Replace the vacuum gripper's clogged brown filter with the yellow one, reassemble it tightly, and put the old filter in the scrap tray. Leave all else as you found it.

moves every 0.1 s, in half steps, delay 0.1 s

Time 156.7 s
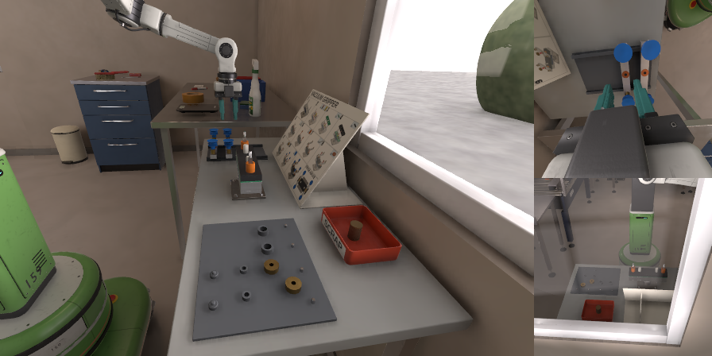C527 R464565496500600500403500478038e387476489

R489592524500510500500
R495572511
R499548504
R500522500
hold
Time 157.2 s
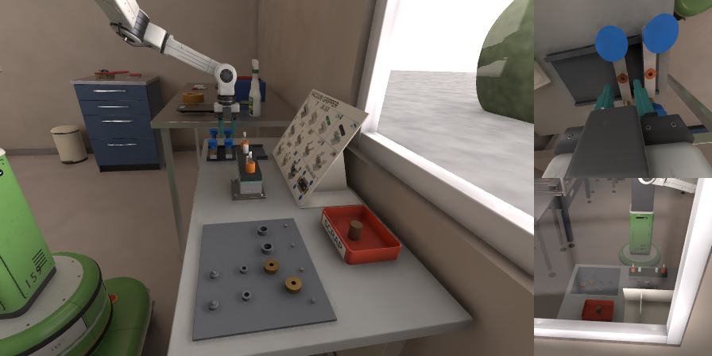C527 R462582499500600499402500482038e390485488

hold
R500510500
R500524500
R500542498
R500554498
R500548500
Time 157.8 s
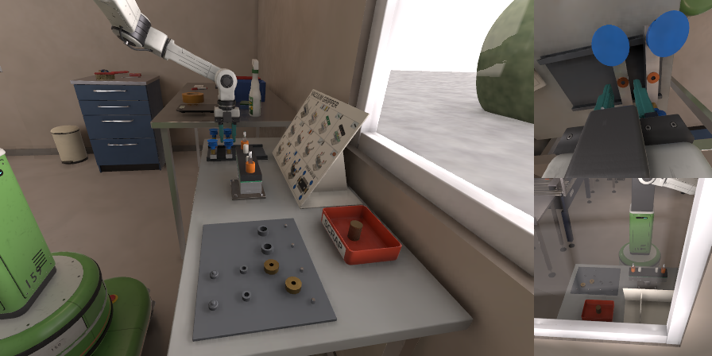C527 R462588499500600500402500482038e391490487

R500532500
R500516500
hold
hold
R500498498502500498462
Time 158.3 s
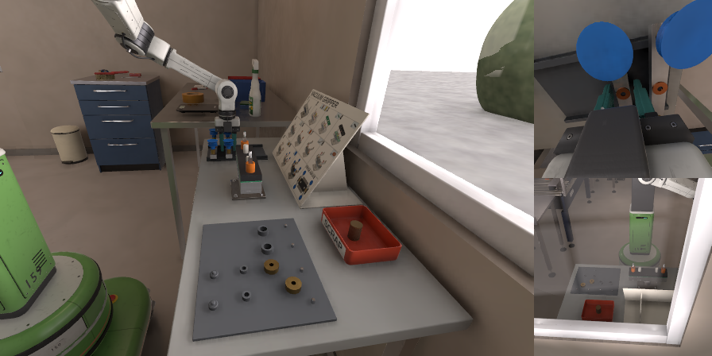C527 R462594499500600500402500482038e393493486

hold
R498498500500500500500
hold
hold
hold
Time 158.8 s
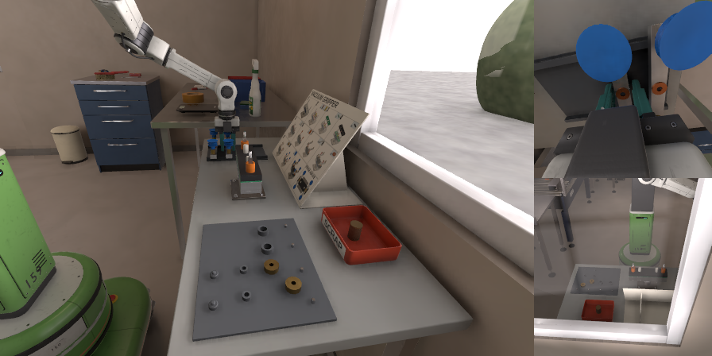C527 R462594499500600500402500482025e392493486

hold
hold
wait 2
R500484500500498500500
R500464500500494500500e494474509
R502434500500482500500
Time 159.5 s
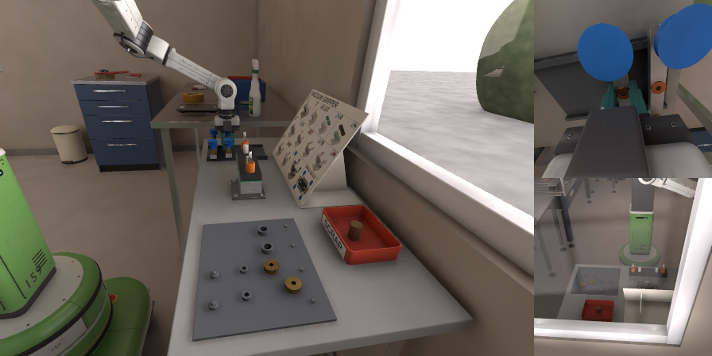C527 R462591499500600500402501480024e391491487

R500408498500470500500
R502394492500462500500
R504392482500460500500
R512398466500458500500e490452508
R515406450500458500500e496452509
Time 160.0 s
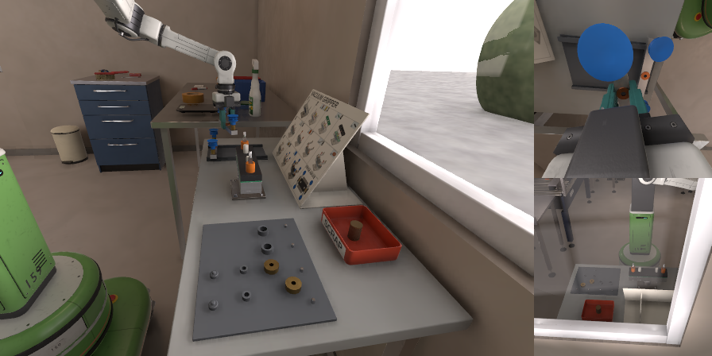C527 R463565496501600501414501449024e386478489

R521422431498458500500
R527440416498458502500
R531460406498456502500
R532474401500456500500
R531486396500456500500
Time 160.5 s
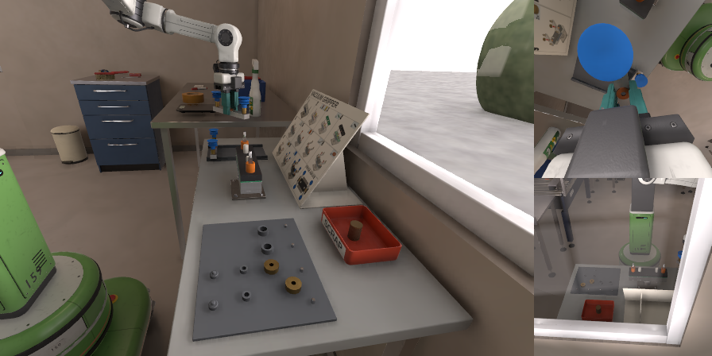C527 R470551474500600501440501420024e392475491

R531494394500458500500e562532507
R533498395500458500500e572536506
R533500395498456500500e578542501
R531498394498456500500
R531498396500458500500
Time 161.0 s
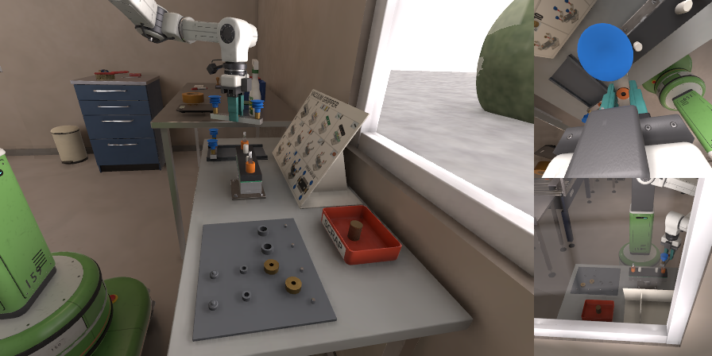C527 R479550446500600500476500403024e411486492

R533498395500458500500
R533500395498458500500
R531498394500460498500
R531500396500464500500e611532461
R532506401500474500500e613512461
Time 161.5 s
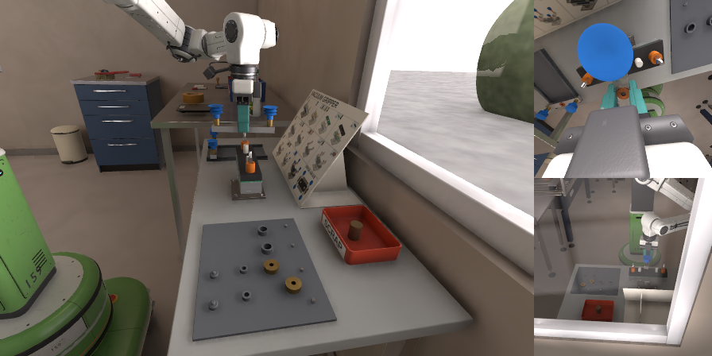C527 R488550418500600501512501401024e438499484

R528516410498484500500e595516457
R518524438
R508526471
R502516492
R500506498
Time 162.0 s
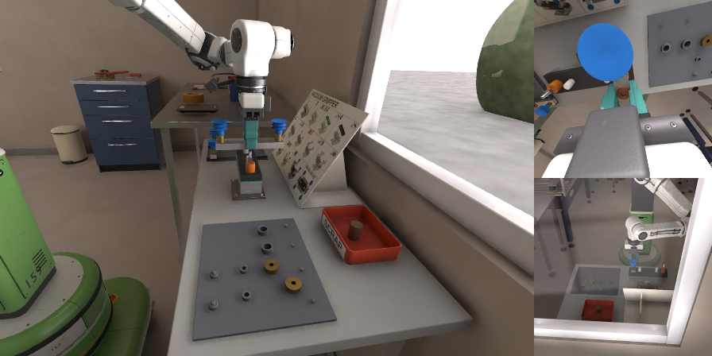C527 R492556405500600500519500402024e451503477

hold
hold
hold
R500502500502498500500
R500506500
R500516500
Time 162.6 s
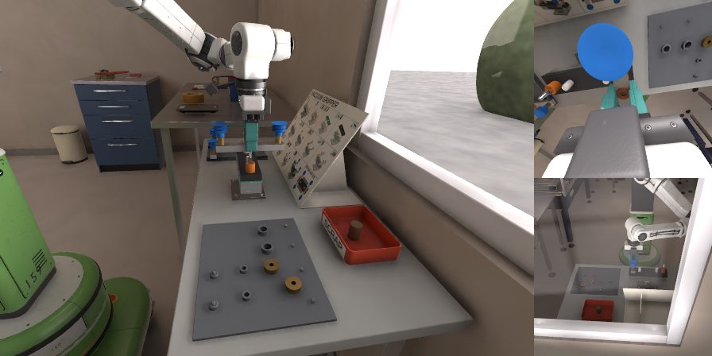C527 R492557405500600501520501402024e452504476

R500522500
R500528500
R500528500
R498526500
R500518500
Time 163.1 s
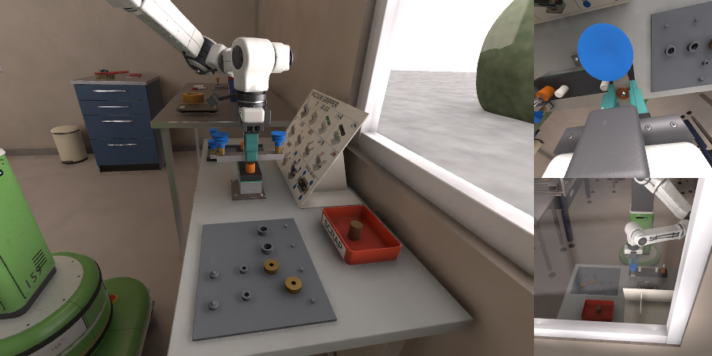C527 R492564405500600501520501402024e450507475

R500510500
hold
hold
R500502500500500498514
hold
hold
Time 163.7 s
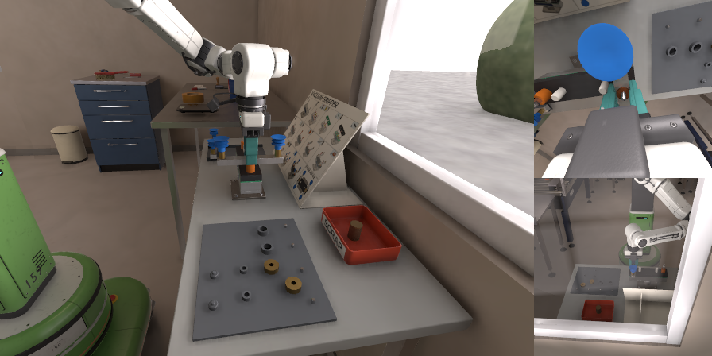C527 R492565405500600501520500402024e449507475

hold
hold
hold
hold
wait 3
R498488500
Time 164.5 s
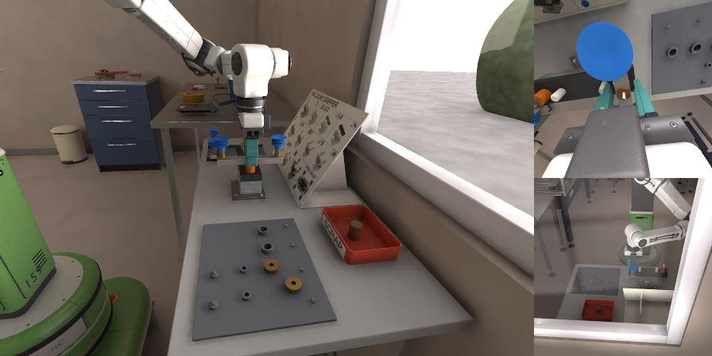C527 R492566405500600501520501402038e449507475

R498474500500500502500
R500458500
R500446502e514474511
R493430513500510500500
R485422530500522500500
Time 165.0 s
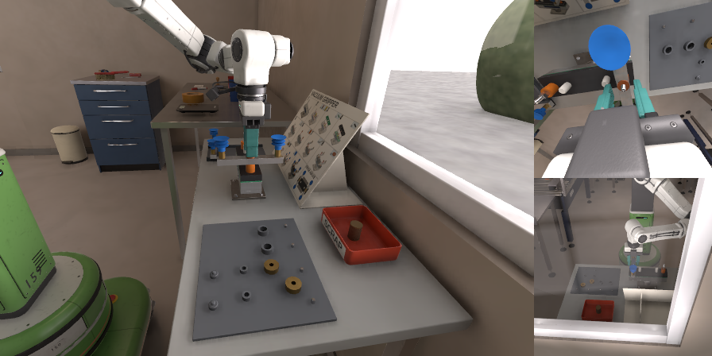C527 R492556405500600500519500402038e451502477

R471440559500534500500
R459466585500540500500
R453486600500544500500
R451496602500544502500
R451500602500544502500
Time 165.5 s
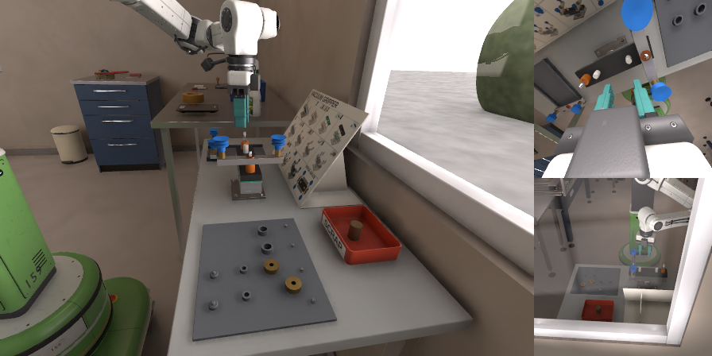C527 R483545425500600500485500401038e428487491

R451500600500544502500e378438524
R451500602500544500500
R451500602500546500500
R451498602502546500500
R453498602502544500500
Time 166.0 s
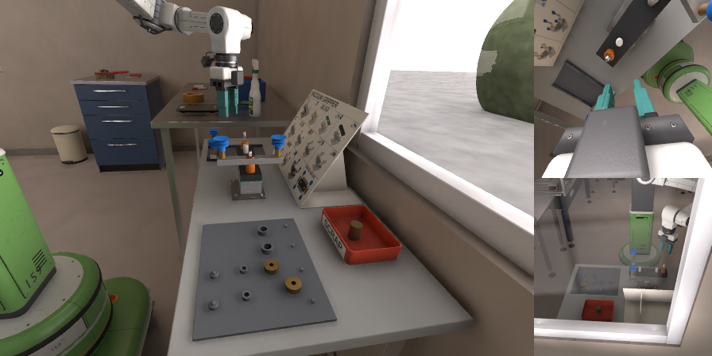C527 R470545451500600500447500415038e397472493

R453500602500544500500
R451504602500546500500
R451512600500546500500
R454524596500546500500
R458542591500544500500e461498483
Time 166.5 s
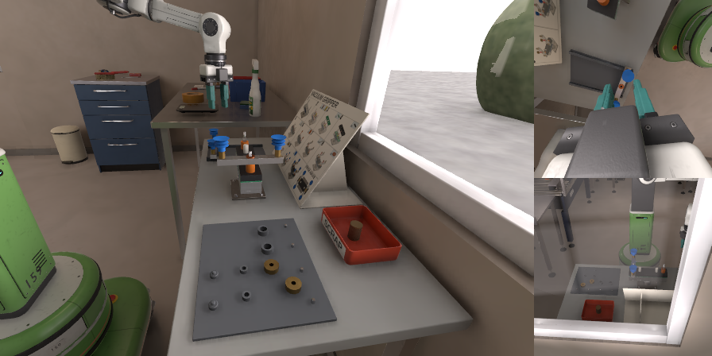C527 R457547478500600500418500443038e377465487

R462560582502544500500e478510489
R469580565502542500500
R477594548500538500500
R485602530500528500500
R493600515502518498500
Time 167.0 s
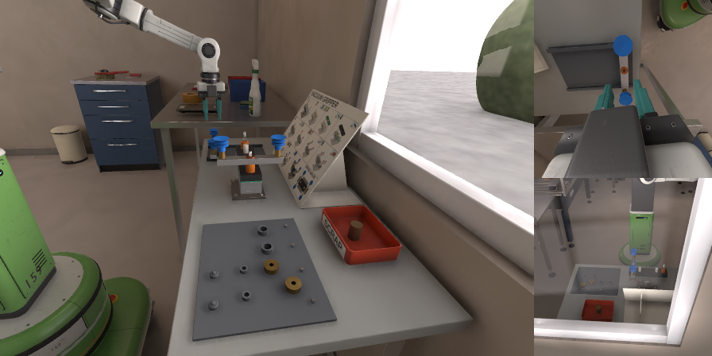C527 R448567496500600499403500476038e375474485

R499578506
R500550502
R500524500500502500500
hold
hold
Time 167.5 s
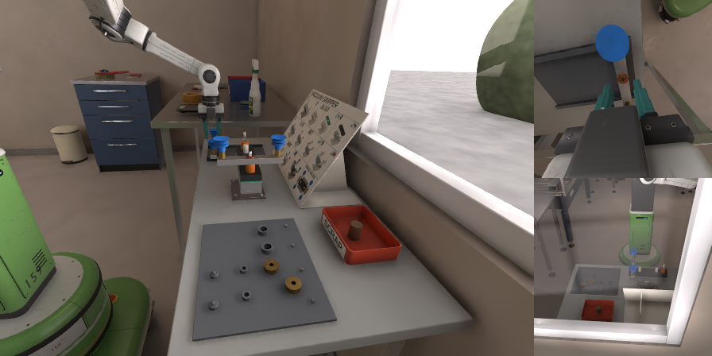C527 R448582497500600500402500482038e377482484

hold
R500510498
R500522498
R500542500
R500554500
R500548498e517528498
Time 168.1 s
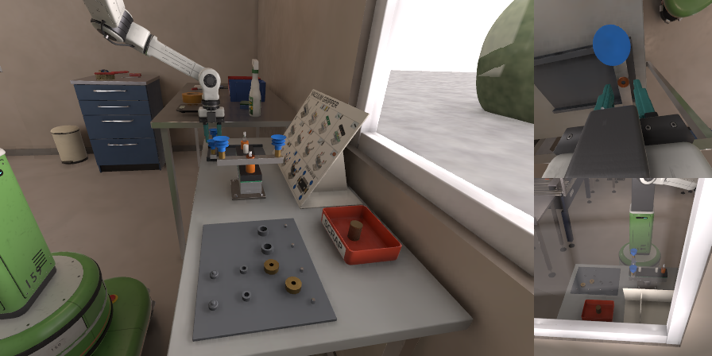C527 R448588497500600500402500482038e379487483

R500532498e512514501
R500514500e506504501
Re504502501
R500500500
R500500500502500500462
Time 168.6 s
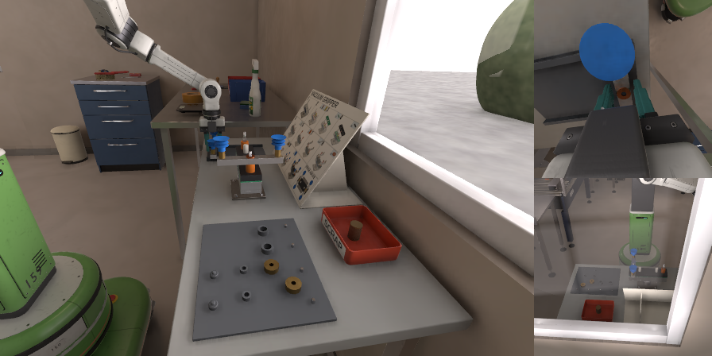C527 R448594497500600500402500482038e381489483

hold
R500498500500500500500
hold
hold
hold
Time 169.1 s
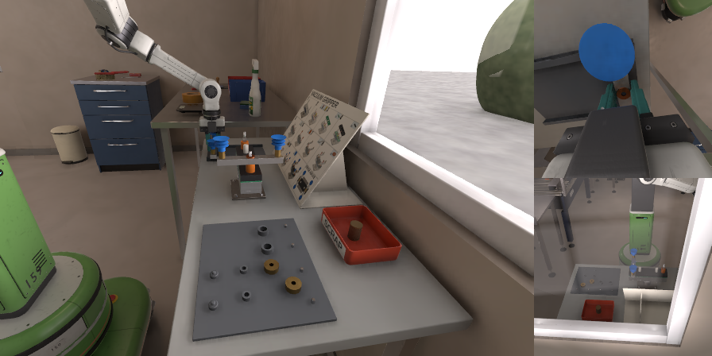C527 R448594497500600500402500482024e381489483

hold
R500500500
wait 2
R500486500500494500500
R500466500500488500500
R500436500500474500500
R500410498500460500500
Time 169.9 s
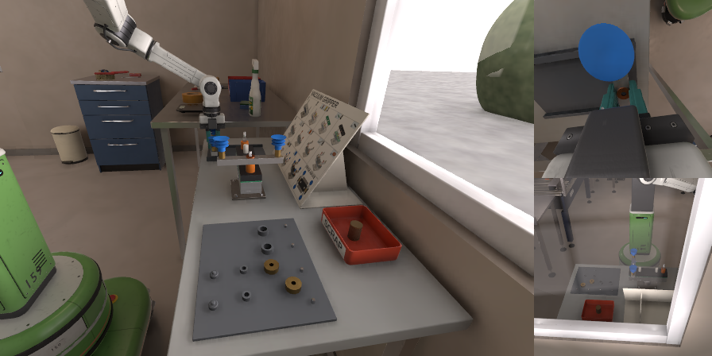C527 R448587497500600500404500472024e379486484

R503396495500448500500
R509396486500444500500
R518400473500442500500
R529406461498442500500
R538422447498442502500e519476514
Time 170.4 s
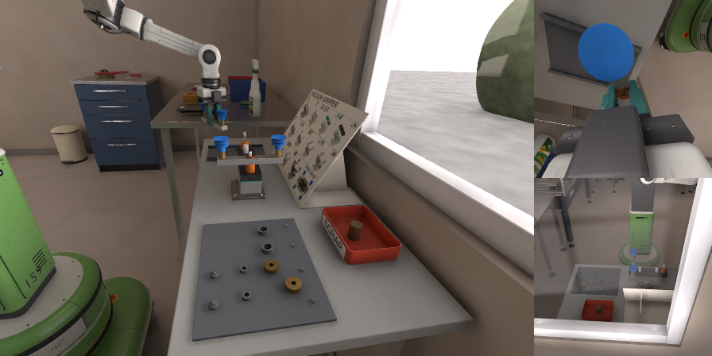C527 R452561492500600501429501429024e374475484

R548438433500442502500e535486520
R556456422500442500500e549504521
R561470417500442500500e557522521
R562484415498442500500e569530519
R562492413500440500500
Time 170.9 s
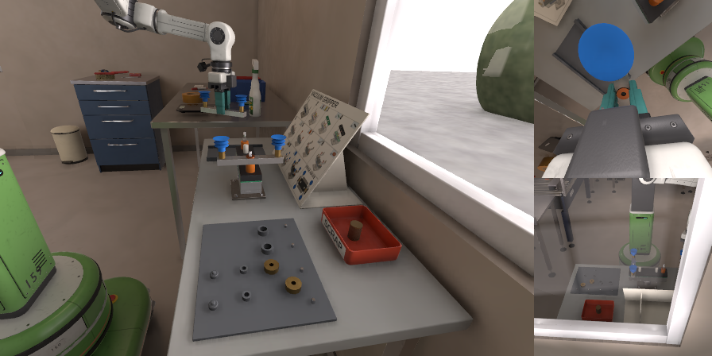C527 R466550472499600500475500403024e387477489

R562498413500442498500
R562500413500446498500
R559508417498456500500
R553516426498470500500
R535524450
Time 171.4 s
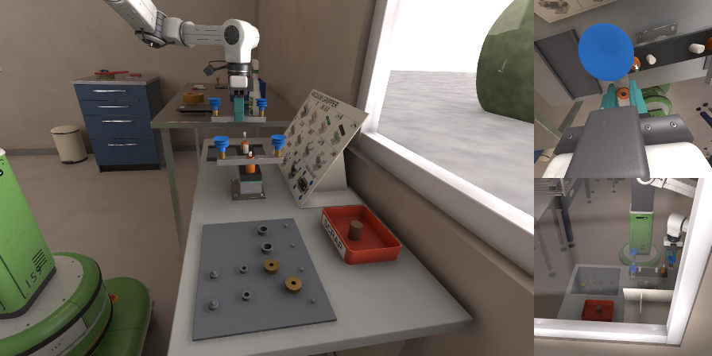C527 R482552450500600500518500402024e410490490

R518526475500496500500
R506518493
R500506498
hold
hold
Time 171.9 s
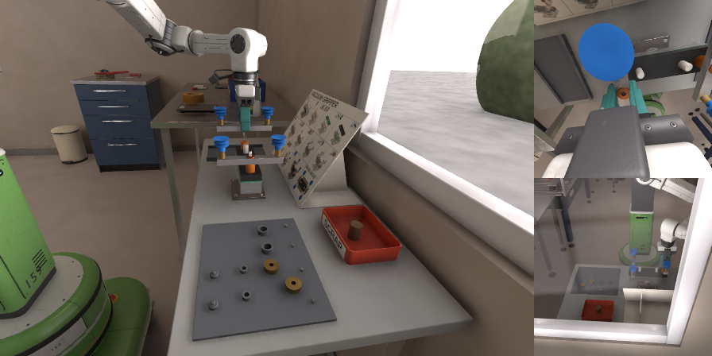C527 R484556447500600500519500402024e414493489

hold
R500502500
R500506500
R500516500500498498500
R500522502
R500528502
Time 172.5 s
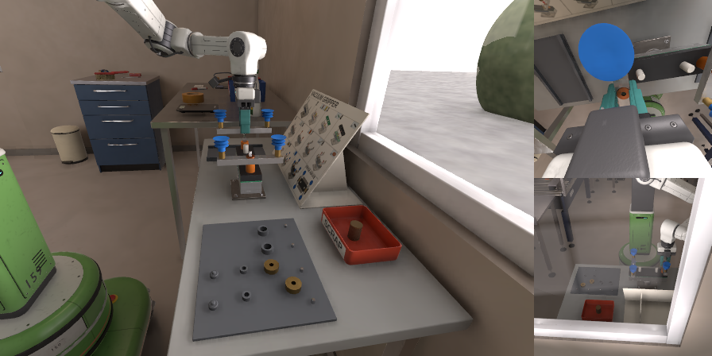C527 R484560447500600500520500402024e413495489

R500528500e503506497
R500526500
R500520500
R500510500502500500500
hold
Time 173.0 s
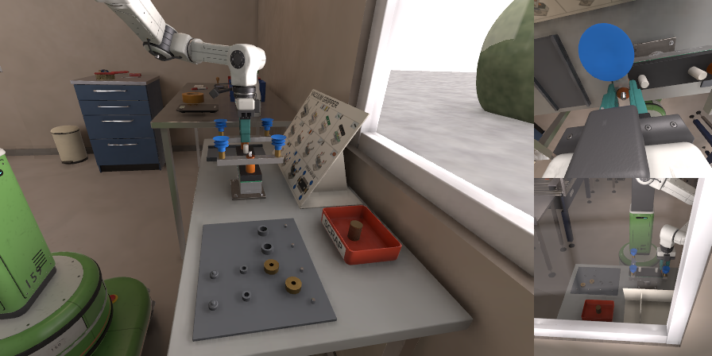C527 R484565447500600500520500402024e413497488

hold
R500502500500500500514
hold
hold
hold
hold
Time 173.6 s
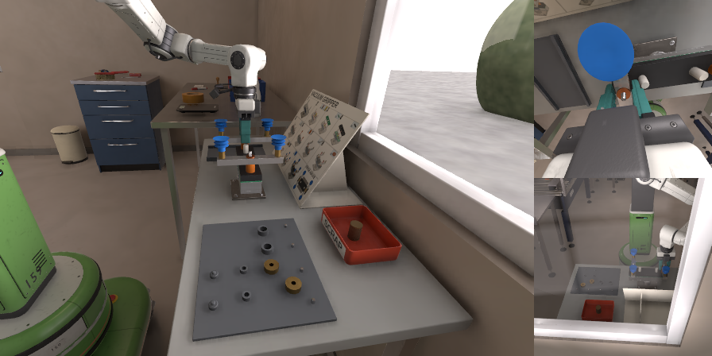C527 R484566447500600500520500402038e413497488

hold
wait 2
R498488500
R498474500
R500458500
R500446498498500500503
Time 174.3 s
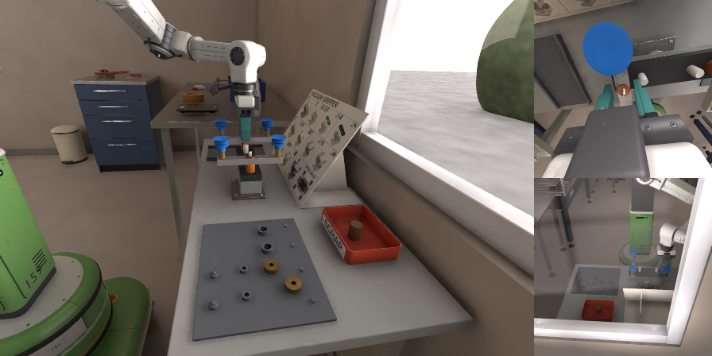C527 R484561447500600500520500402038e413494489

R503430488498498500500
R506422471500494500500
R513438439500490500500
R519462412500488500500e586506492
R523484395500486500500e603520480
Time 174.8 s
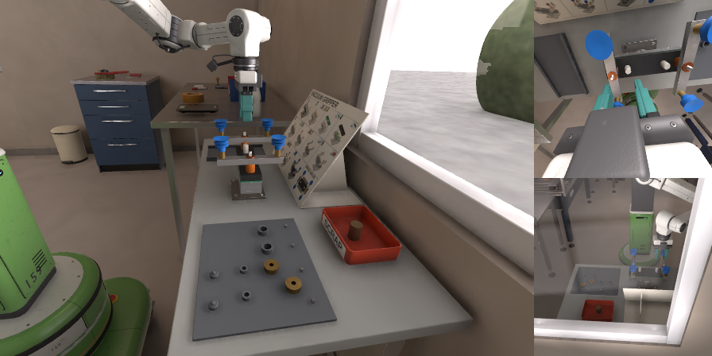C527 R487545436501600500526500404041e424491490

R522496390500486500500e609524471
R522500392500486500500e616506468
R524500393500486500500e617504460
R524498393500486500500e619496450
R524500393498484500500e615492443
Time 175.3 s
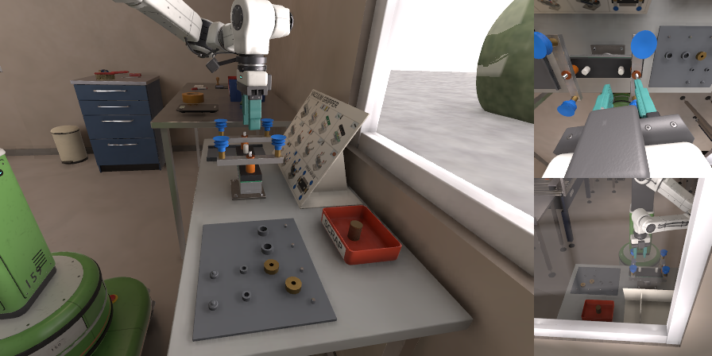C527 R493545407500600501539501408041e455494480

R524500393498484500500e607500431
R522500392498486500500e596518419
R522500392500486500500e594504416
R524500393500486500500e593486414
R524504393498486498500e579494409
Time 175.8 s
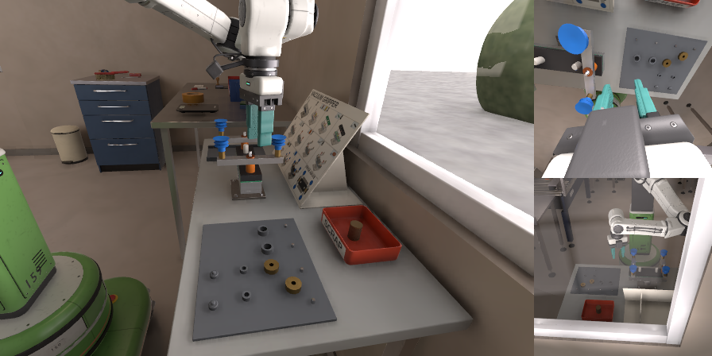C527 R499545379500600501551501414041e482493459

R521510394498486498500e564510405
R520524398498486500500e550520404
R521538402498486500500e537524408
R519560414498486500500
R515576430500488500500
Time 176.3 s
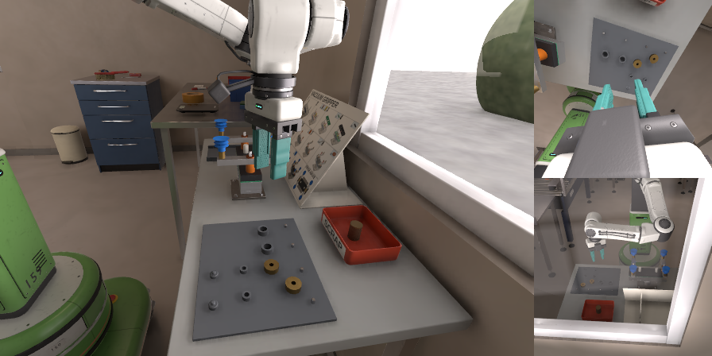C527 R505553353500600500562500421041e494498434

R511592449500490500500
R507600467498494498500
R504604482498496498500
R503600495
R500578500
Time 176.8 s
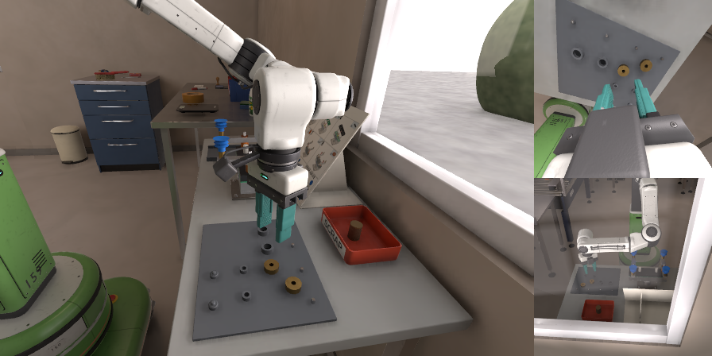C527 R507579345500600501566501425041e490511425

R500548502
R500522502
hold
R500500500
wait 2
R500510500
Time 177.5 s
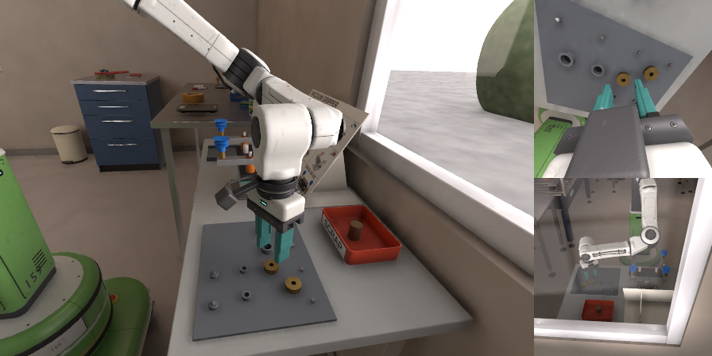C527 R507585345500600500566500425041e488514424

R500522498
R498538498
R498548500
R498542500e492510492
R500528500
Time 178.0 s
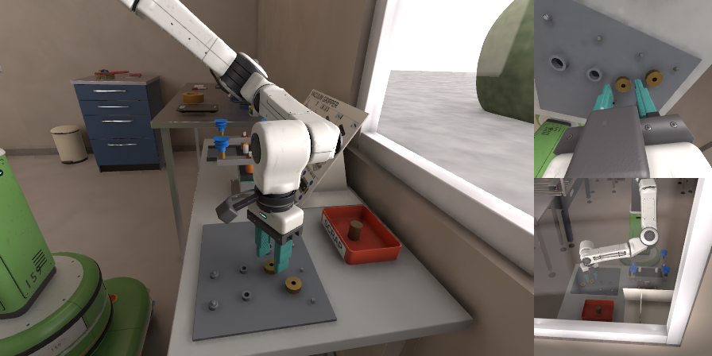C527 R507594344500600500566500425041e486518422

R502514500
hold
hold
R498498500500500500460
hold
hold
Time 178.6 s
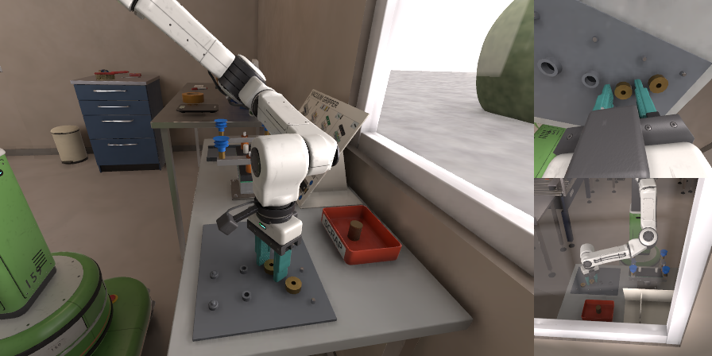C527 R507597344500600500566500425041e485518422

hold
hold
hold
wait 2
R500484500500498500500
R500464500500494500500
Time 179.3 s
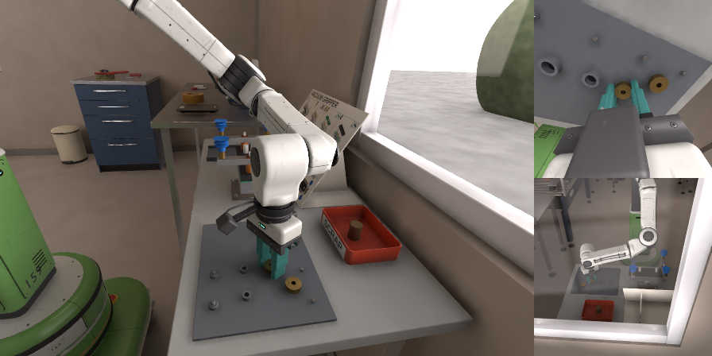C527 R507596344500600500566500425029e485518422

R502434500500486500500
R500410500500478500500e517476514
R500396502500472500500e521470515
R499394504500470500500e520470513
R495394513500468502500e515472518
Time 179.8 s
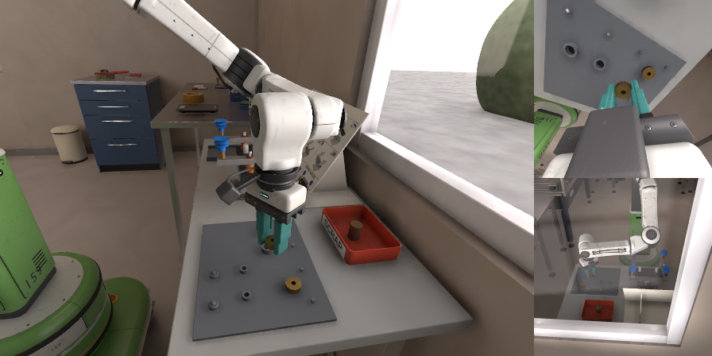C527 R507576345501600500578499438029e489512426

R492396525500468502500e509474524
R491404543500468500500e502478537
R487414561502468500500e503466554
R481432578502468500500e494460572
R478450589502468500500e480466584
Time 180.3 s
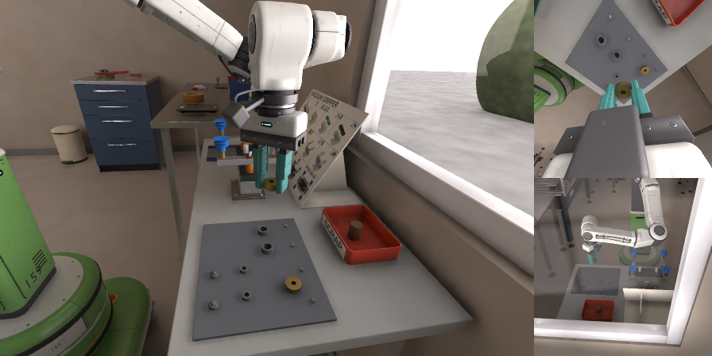C527 R504550355501600500593499463029e490503438

R474470599500468502500e464466597
R473482603500468502500e450474599
R474492607500466502500e432488596
R474500607502468502500e419500591
R474502607502468500500e410502585
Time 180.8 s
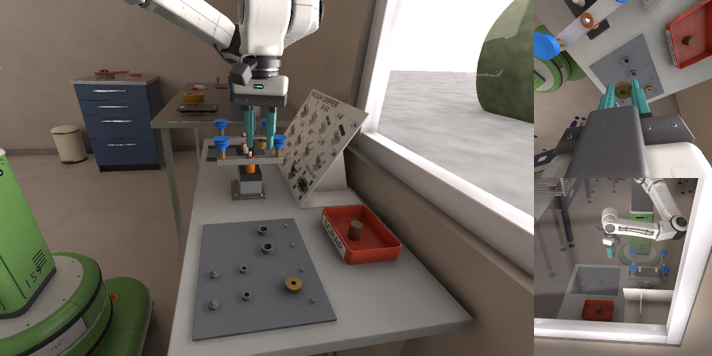C527 R498544382500600499600500493029e475499463

R473506603502470500500e403502577
R479530587500478500500e405508561
R483552568500486500500e417514543
R489554539
R495540513
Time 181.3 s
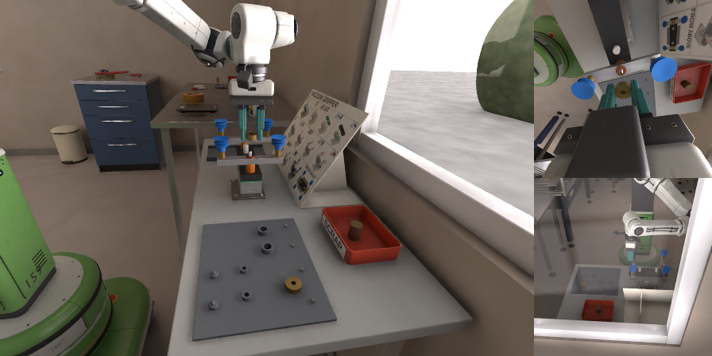C527 R492552404500600500599500513029e453502477

R500522500
hold
hold
hold
R500502500
R500506500
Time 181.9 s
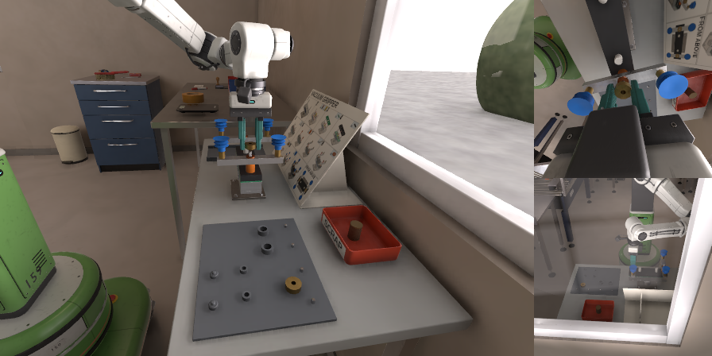C527 R492556405500600500599500513029e452503477

R500510500
R498512500
R498512500
R500510500
R500506500
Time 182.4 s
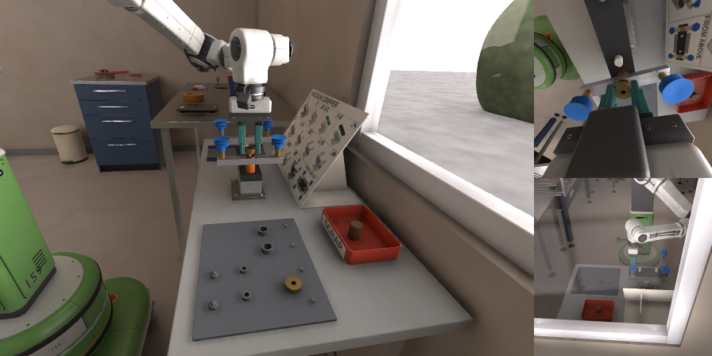C527 R492559405500600500599500513029e451504476

hold
hold
R500500500500542500500
R500500500500586502500e530448515
R498502500502606500500
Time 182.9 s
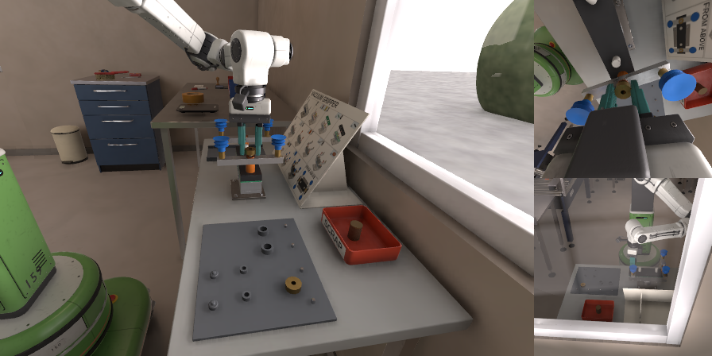C527 R492560405500600500599500483029e453500478

R498502500502608500500
R498500500502608500500e535442508
R498500502500608502500
R500500502502608502500
R500500502502608500500e533446497
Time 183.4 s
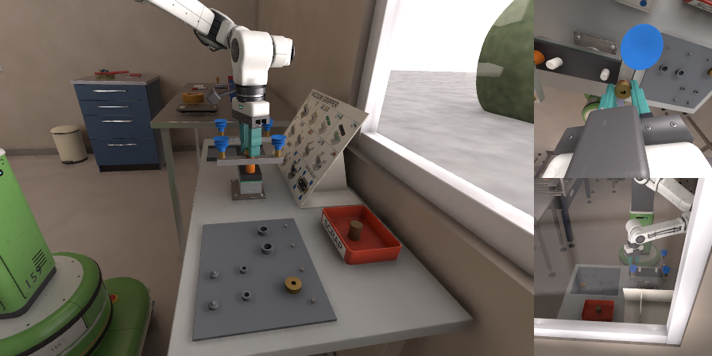C527 R492560405500600500541500409029e461485480

R500500500502608500500
R500500502502608500500e532446495
R500500502502608500500
R500500502502608500500
R500500500502608500500e529454488
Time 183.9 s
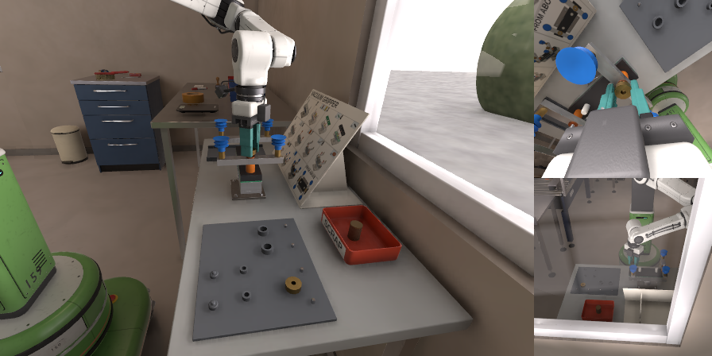C527 R492560405500600500447500415029e468472479

R500500500502608500500e515476495
R500500500500608498500
R500500500500608498500e500500500
R500500500502608500500e505498497
R502500500500608500500e498506500
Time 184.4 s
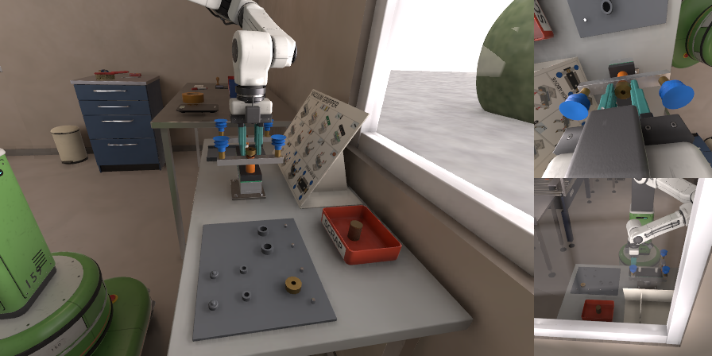C527 R492560405500600500400500497029e471468478

R500500500500608500500e497502503
R500500500500608498500e496508501
R500500500500608500500e500500500
R500500500500608500500e500500500
R500500500500608500500e502496498
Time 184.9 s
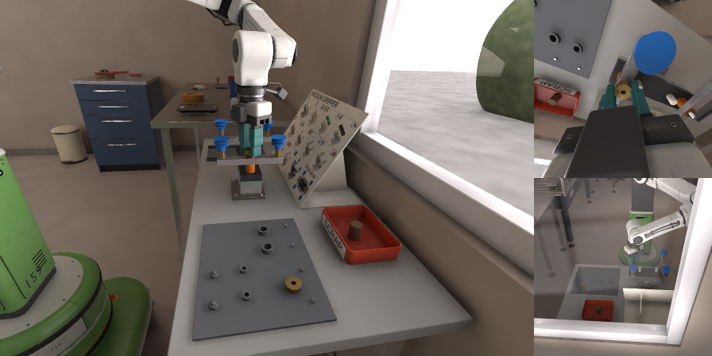C527 R492560405500600500442500582029e471468478

R500500500500606500500e500500500
R500500498500608500500e502498500
R500500498500608500500e500504500
R500500500500608500500e502496498
R500502500500600500510e507490495
